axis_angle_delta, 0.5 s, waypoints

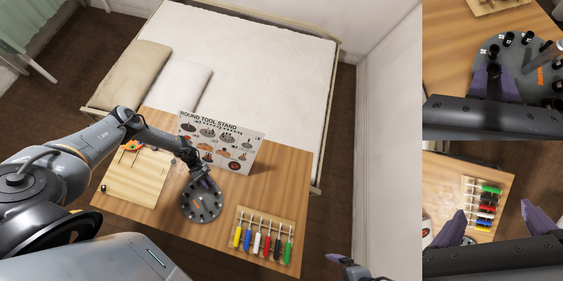R 300 -400 318, 0 0 -100, -71 -71 0, 94. L 297 122 55, -19 -74 -64, -97 24 0, 21. Base. Camera 204 34 1013, 29 22 -93, 61 -79 0

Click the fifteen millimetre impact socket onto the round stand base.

left position: 0.1 -0.1 -0.9; rotation: 0.57 -0.08 -0.82 1.1; gripper: 0.0
